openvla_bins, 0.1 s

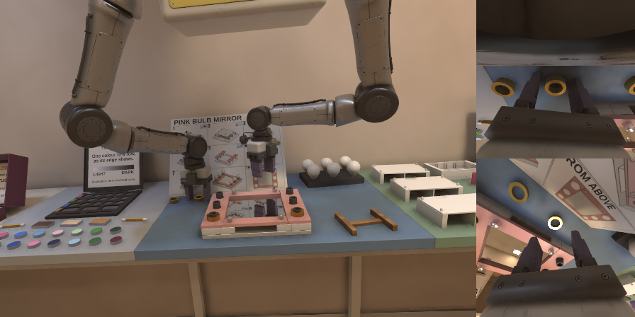R 84 40 935, 8 97 24, 70 -23 68, 52. L -135 128 973, 8 97 25, 97 -2 -24, 52. Base. Camera 361, -8 -97 -24

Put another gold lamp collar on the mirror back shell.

128 136 130 130 150 133 140 128 128 128 128 128 128 141 128 128 128
